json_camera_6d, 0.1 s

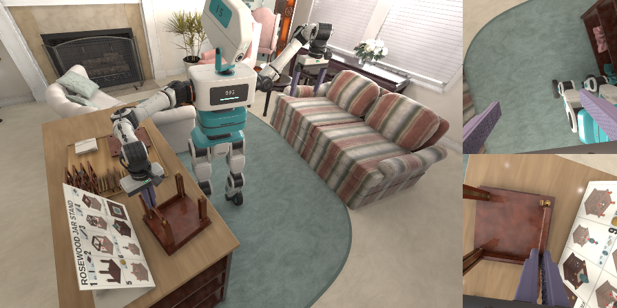R -300 186 802, -6 74 67, -72 43 -54, 6. L 351 -300 1034, -6 74 67, -93 20 -31, 128. Base. Camera 1716, 6 -74 -67
{"right": {"position": [-0.300, 0.186, 0.802], "rotation": [0.694, 0.518, -0.501, -0.718, 0.434, -0.545], "gripper": 0.006}, "left": {"position": [0.351, -0.300, 1.034], "rotation": [0.364, 0.641, -0.676, -0.929, 0.204, -0.308], "gripper": 0.128}, "base": [0.000, 0.000, 0.000]}

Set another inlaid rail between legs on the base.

{"right": {"position": [-0.300, 0.195, 0.810], "rotation": [0.693, 0.517, -0.502, -0.718, 0.434, -0.544], "gripper": 0.000}, "left": {"position": [0.351, -0.301, 1.034], "rotation": [0.364, 0.641, -0.676, -0.929, 0.204, -0.308], "gripper": 0.128}, "base": [0.000, 0.000, 0.000]}
